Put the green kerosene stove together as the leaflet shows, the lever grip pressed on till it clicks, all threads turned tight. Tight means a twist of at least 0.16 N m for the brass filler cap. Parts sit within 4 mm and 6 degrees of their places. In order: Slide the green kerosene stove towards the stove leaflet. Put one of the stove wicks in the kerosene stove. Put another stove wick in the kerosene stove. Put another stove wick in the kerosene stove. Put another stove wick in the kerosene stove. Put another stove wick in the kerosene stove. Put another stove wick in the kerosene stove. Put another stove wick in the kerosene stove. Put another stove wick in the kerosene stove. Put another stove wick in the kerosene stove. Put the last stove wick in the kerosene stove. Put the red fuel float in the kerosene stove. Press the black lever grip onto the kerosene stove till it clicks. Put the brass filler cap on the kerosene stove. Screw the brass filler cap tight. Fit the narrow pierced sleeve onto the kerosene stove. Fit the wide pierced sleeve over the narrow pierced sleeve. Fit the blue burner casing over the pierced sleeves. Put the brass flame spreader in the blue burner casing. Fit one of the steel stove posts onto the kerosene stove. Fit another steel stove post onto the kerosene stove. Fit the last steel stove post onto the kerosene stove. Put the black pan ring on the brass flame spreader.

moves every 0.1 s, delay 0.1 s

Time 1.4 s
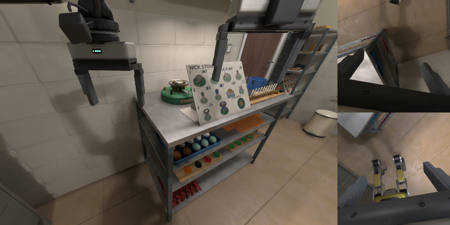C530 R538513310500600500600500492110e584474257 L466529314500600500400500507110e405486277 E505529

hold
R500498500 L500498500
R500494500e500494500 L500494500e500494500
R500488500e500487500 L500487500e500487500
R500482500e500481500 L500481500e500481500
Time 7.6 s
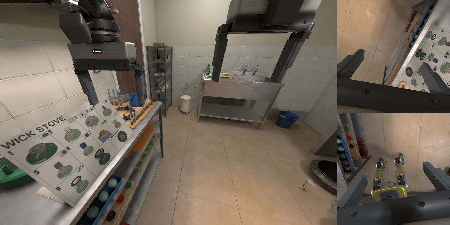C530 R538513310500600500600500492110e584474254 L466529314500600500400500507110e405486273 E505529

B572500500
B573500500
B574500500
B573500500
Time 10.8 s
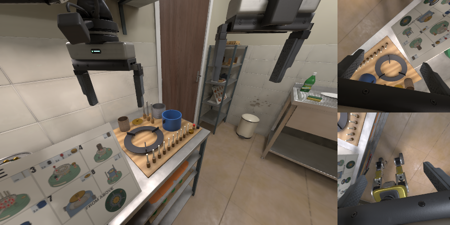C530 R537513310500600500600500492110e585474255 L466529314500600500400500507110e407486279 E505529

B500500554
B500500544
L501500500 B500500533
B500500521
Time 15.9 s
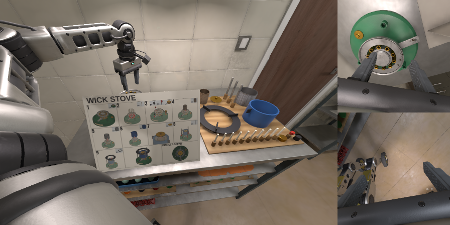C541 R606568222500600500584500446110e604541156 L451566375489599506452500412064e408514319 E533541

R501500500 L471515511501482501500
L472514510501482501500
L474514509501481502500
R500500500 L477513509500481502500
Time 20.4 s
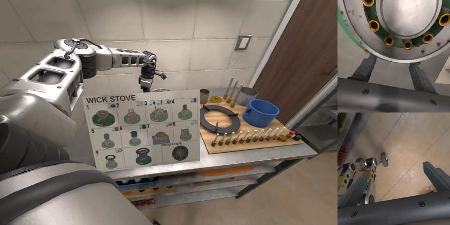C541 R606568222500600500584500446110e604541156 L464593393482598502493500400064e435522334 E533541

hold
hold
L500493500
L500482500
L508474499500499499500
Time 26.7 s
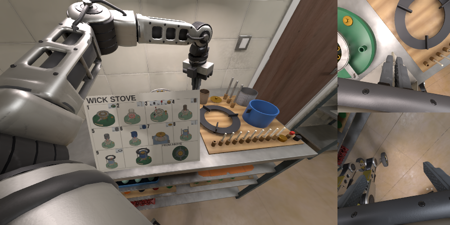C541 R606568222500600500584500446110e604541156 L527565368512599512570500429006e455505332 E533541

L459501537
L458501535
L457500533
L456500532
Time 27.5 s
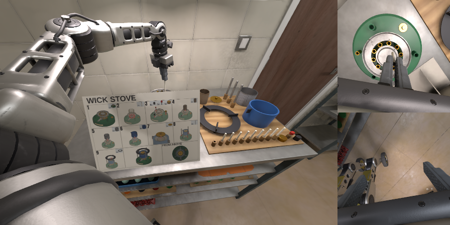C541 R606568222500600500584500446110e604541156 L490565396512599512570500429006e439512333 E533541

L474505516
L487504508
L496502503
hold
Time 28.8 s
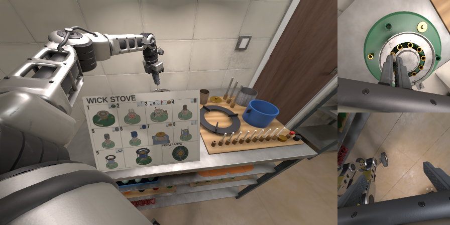C541 R606568222500600500584500446110e604541156 L481577402513598513570500429006e436518333 E533541

L500520500
L500511500
L500504500
hold
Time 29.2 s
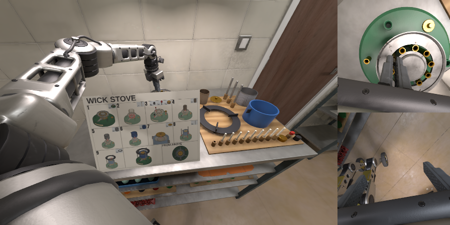C541 R606568222500600500584500446110e604541156 L481586402513598513570500428006e436522334 E533541

hold
L500500500500500500511
hold
hold
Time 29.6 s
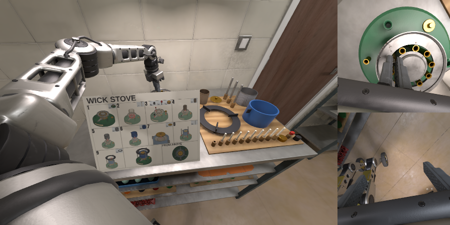C541 R606568222500600500584500446110e604541156 L481586402513598513570500428017e436522334 E533541

hold
L500494500
L500482500
L506471495
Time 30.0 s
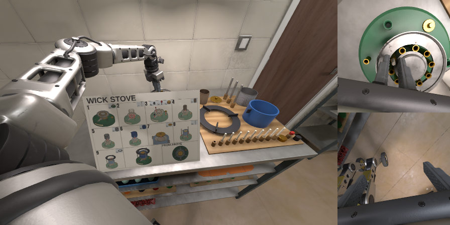C541 R606568222500600500584500446110e604541156 L481585401513598513570500428017e436522334 E533541

L515466486
L524468477499500501500
L531475470498500502500e505482497
L536482465498500502505e509482498
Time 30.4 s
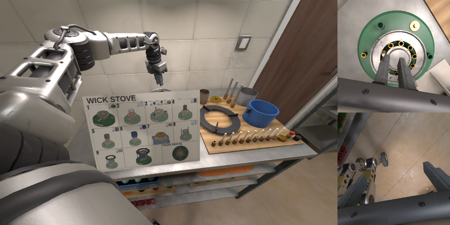C541 R606568222500600500584500446110e604541156 L487572396513598513570500429017e435516333 E533541

L538488463498500502500
L538491464498500502500
L538493464497500502500
L539494463497500502500
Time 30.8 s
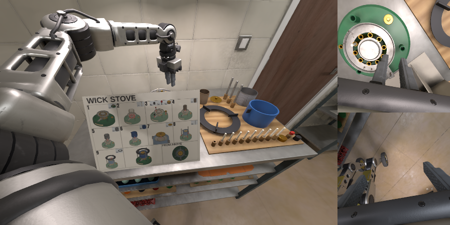C541 R606568222500600500584500446110e604541156 L503566381510599510570501429022e440509332 E533541

L539495463498500502500
L538496463498500502500
L538496463498500502500e528490497
L539496463498500501500e531490496
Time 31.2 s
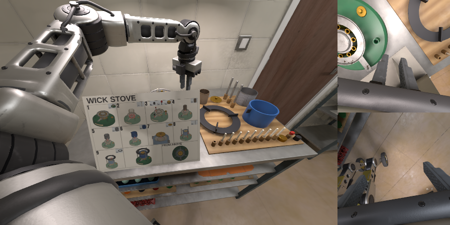C541 R606568222500600500584500446110e604541156 L519564366506600507570501429022e450506332 E533541

L539496463498500501500e532492495
L538498464498500502500e534495494
L538502464497500502500e537498493
L538508464497500502500e537502492
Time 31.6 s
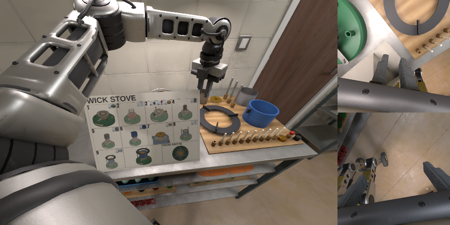C541 R606568222500600500584500446110e604541156 L535562350504600504570501429022e464502330 E533541

L537514464497500502500e538505491
L534522467498500502500
L530531472
L523539478
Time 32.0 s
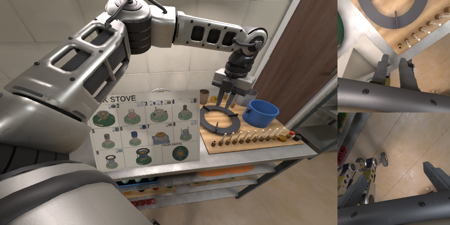C541 R606568222500600500584500446110e604541156 L551568335500600500570500429022e480504326 E533541

L516544485
L510543491
L505536496
L502523499
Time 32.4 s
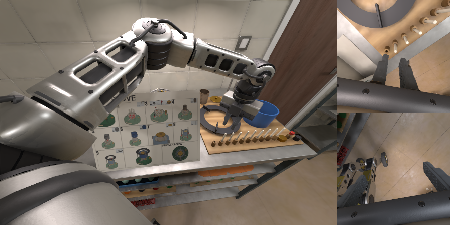C541 R606568222500600500584500446110e604541156 L559586328500600500570500429022e489513325 E533541

L500510500
L500502500
hold
hold
L500507500
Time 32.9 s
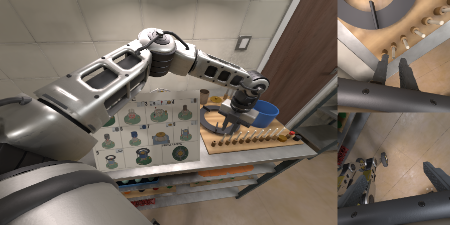C541 R606568222500600500584500446110e604541156 L559592327500600500570500429022e490516325 E533541

L500514500499500500500
L500517500
L500514500
L500508500
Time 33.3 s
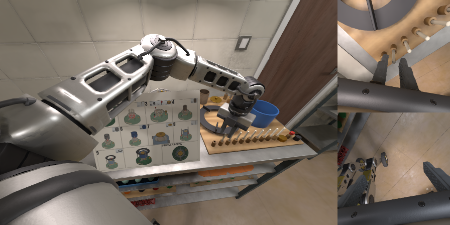C541 R606568222500600500584500446110e604541156 L559597327500600499570499429022e491519325 E533541

L500503500
hold
L500500500500500500485
hold
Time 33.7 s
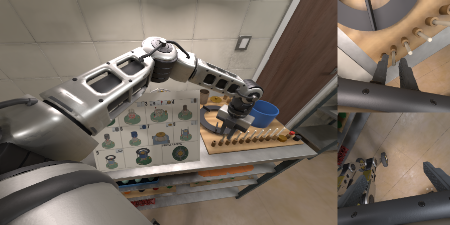C541 R606568222500600500584500446110e604541156 L559599327500600499570499429021e491520325 E533541

hold
L500500500500500500497
hold
hold
L500498500500500500506
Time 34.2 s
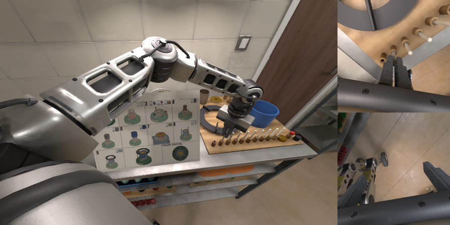C541 R606568222500600500584500446110e604541156 L559599327500600499570499429006e491520325 E533541

L500487500
L500474501
L497461504
L493454509
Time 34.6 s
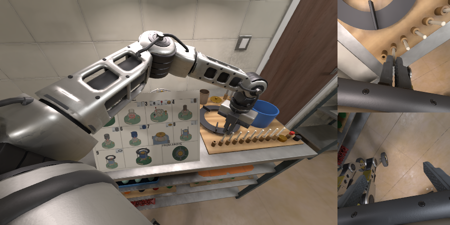C541 R606568222500600500584500446110e604541156 L559591328500600499570499429006e490518325 E533541

L486455520
L479462530
L474472538
L471481542e478493507
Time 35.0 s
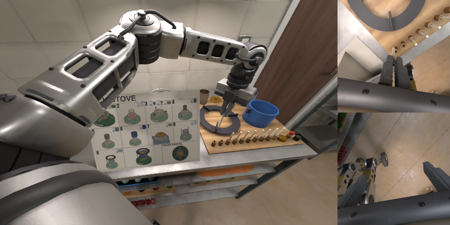C541 R606568222500600500584500446110e604541156 L551572339500600499570499429006e480508328 E533541

L470488545e479496506
L469492545
L467495544
L465496543
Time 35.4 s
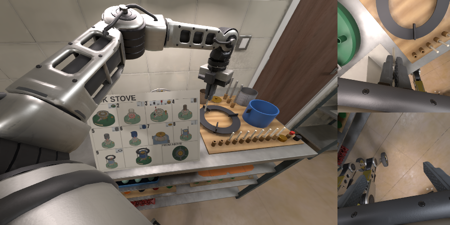C541 R606568222500600500584500446110e604541156 L539568356500600499570499429006e473507330 E533541

L462496541
L459496538
L457495534
L455495531
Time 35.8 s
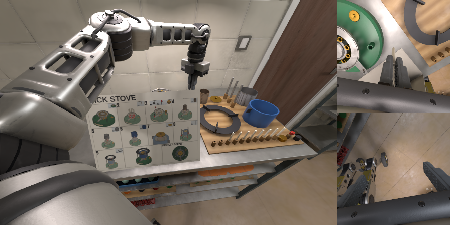C541 R606568222500600500584500446110e604541156 L523567373500600499570499429006e464509332 E533541

L453495529501500500500
L451496526
L450496524
L450497523
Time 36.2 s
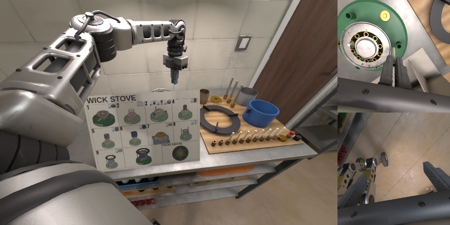C541 R606568222500600500584500446110e604541156 L502565385501600500570499429006e452510334 E533541

L451499522e480501499
L453502521e484501499
L462506517
L473510512
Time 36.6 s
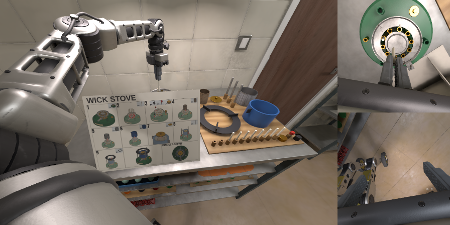C541 R606568222500600500584500446110e604541156 L482564394501600500570499429006e443511333 E533541

L486508507
hold
hold
hold
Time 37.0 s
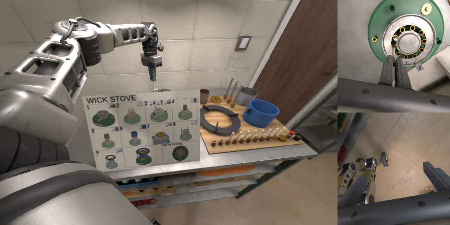C541 R606568222500600500584500446110e604541156 L476567396500600500570500429006e441513333 E533541

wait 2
L501506500
L501511500
L500512500
L500511500
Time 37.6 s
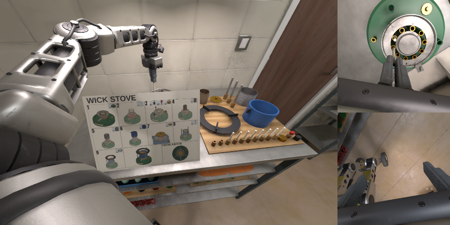C541 R606568222500600500584500446110e604541156 L477569396500600500570500429006e441514334 E533541

L500517500
L500526500
L500530500
L500528500
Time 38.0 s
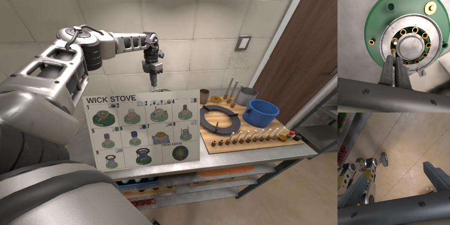C541 R606568222500600500584500446110e604541156 L477577396500600500570500429006e440517334 E533541

L500520500
L500511500
L500505500
hold
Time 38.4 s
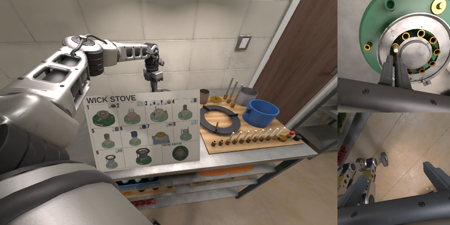C541 R606568222500600500584500446110e604541156 L477586396500600500570500429006e440521335 E533541

hold
L500501500500500500511
hold
hold
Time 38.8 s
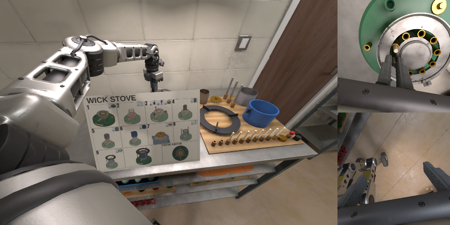C541 R606568222500600500584500446110e604541156 L477586396500600500570500429017e440521335 E533541

hold
L500497500
L500488500
L503477499
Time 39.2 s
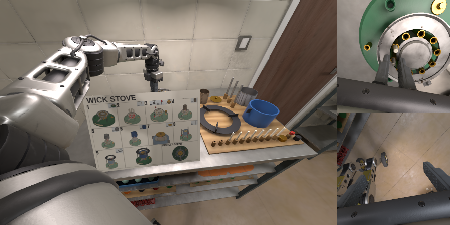C541 R606568222500600500584500446110e604541156 L477585396500600500570500429017e440521335 E533541

L516474493
L532478487501500499500
L543489483502500499500
L547499481502500499505
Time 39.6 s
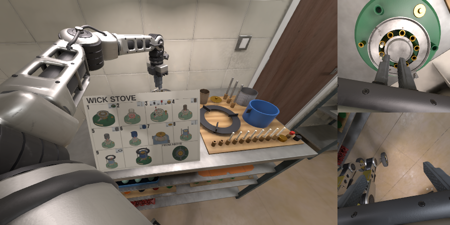C541 R606568222500600500584500446110e604541156 L486576393501600501570500429017e441517334 E533541

L549506479501500498500
L549507478501500498500e522496501
L549508477501500498500
L548507476502500498500
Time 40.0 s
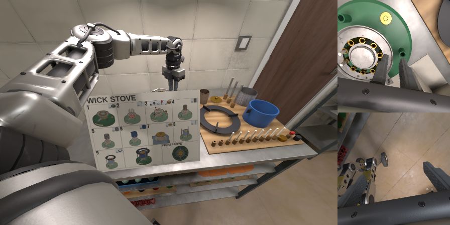C541 R606568222500600500584500446110e604541156 L507578384503600503570500429022e449515335 E533541

L546508475502500498500
L546507474502500498500
L545507472501500498500
L543507469501500498500
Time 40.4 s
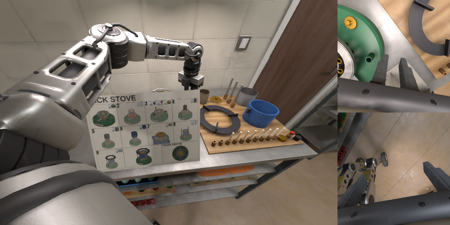C541 R606568222500600500584500446110e604541156 L527581373506600506570500429022e460515334 E533541

L541508467501500498500
L539508465502500498500e527497494
L537507462
L535506461502500498500
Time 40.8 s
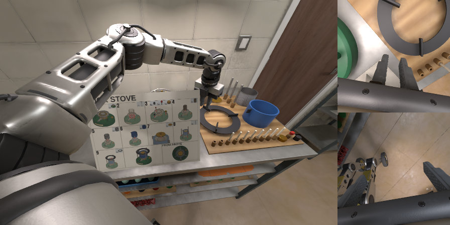C541 R606568222500600500584500446110e604541156 L544585358508599508570500429022e471515332 E533541

L533507459
L533508459501500498500
L532509460502500498500
L531509462502500498500
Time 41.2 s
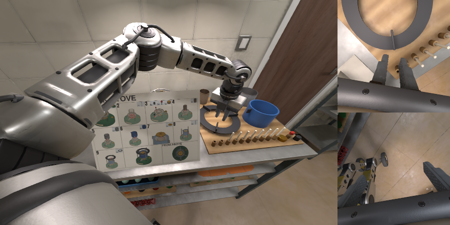C541 R606568222500600500584500446110e604541156 L558588341511599511570500429022e482514329 E533541

L525508468
L518507476
L510505487
hold
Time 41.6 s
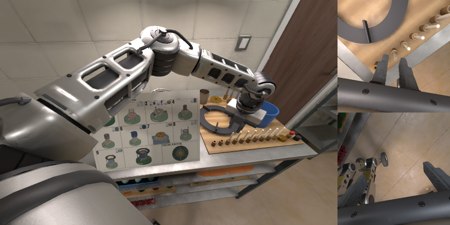C541 R606568222500600500584500446110e604541156 L568591329512599512570500429022e492516324 E533541

hold
hold
hold
L500508500500501499500
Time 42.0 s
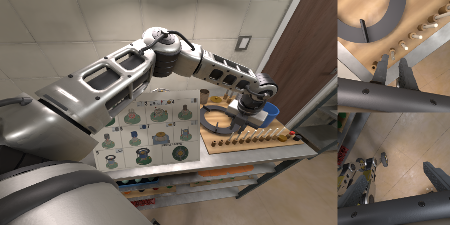C541 R606568222500600500584500446110e604541156 L568591328512599512570500429022e493516323 E533541

L499515500
L499517501
L500514501
L500509499
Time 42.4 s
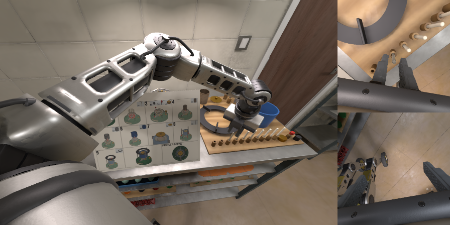C541 R606568222500600500584500446110e604541156 L568597329513598512570499428022e493518324 E533541

hold
L500500500
L500500501501500500485
hold
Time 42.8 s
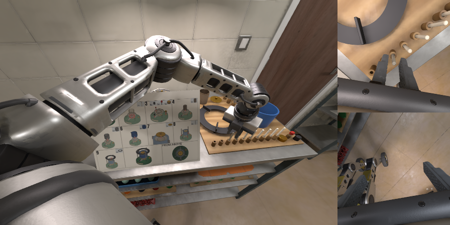C541 R606568222500600500584500446110e604541156 L568598328513598512570500428021e493520324 E533541

L500500500500500500500
L500500500500500500497
hold
hold
L500498500500500500506
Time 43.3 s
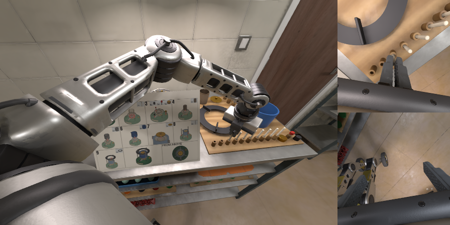C541 R606568222500600500584500446110e604541156 L568598329513598513570500428006e493520323 E533541

L500487500
L500473500
L497460502e492476499
L494452505
